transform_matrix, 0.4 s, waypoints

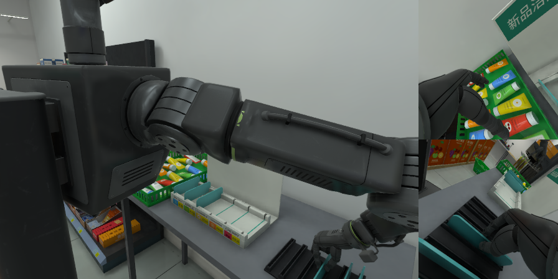R 370 -429 50, 0 0 -100, 21 98 0, 2, tips 13 30 105, 20 45 106, 6 44 106, -8 34 55, -18 33 50. L 548 224 213, -2 2 -100, -100 0 2, 81, tips 13 11 103, 20 -89 104, 5 -89 105, -9 -33 56, -18 -32 50. Base. Camera -206 -424 535, 82 50 -28, 53 -85 1
right matrix: -0.977 0.213 -0.004 0.370 0.213 0.977 0.004 -0.429 0.005 0.003 -1.000 0.050; gripper: 0.002; thumb: 0.013 0.030 0.105; index: 0.020 0.045 0.106; middle: 0.006 0.044 0.106; ring: -0.008 0.034 0.055; little: -0.018 0.033 0.050
left matrix: 0.000 -1.000 -0.021 0.548 -1.000 0.000 0.016 0.224 -0.016 0.021 -1.000 0.213; gripper: 0.081; thumb: 0.013 0.011 0.103; index: 0.020 -0.089 0.104; middle: 0.005 -0.089 0.105; ring: -0.009 -0.033 0.056; little: -0.018 -0.032 0.050
base: 0.000 0.000 0.000

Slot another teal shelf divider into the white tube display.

right matrix: -0.975 0.222 0.000 0.370 0.222 0.975 0.006 -0.429 0.001 0.006 -1.000 0.075; gripper: 0.000; thumb: 0.014 0.038 0.102; index: 0.019 0.041 0.104; middle: 0.005 0.042 0.103; ring: -0.008 0.034 0.053; little: -0.018 0.033 0.048
left matrix: 0.000 -1.000 -0.023 0.548 -1.000 0.000 0.020 0.225 -0.020 0.023 -1.000 0.213; thumb: 0.013 0.010 0.103; middle: 0.005 -0.090 0.105; little: -0.018 -0.032 0.051
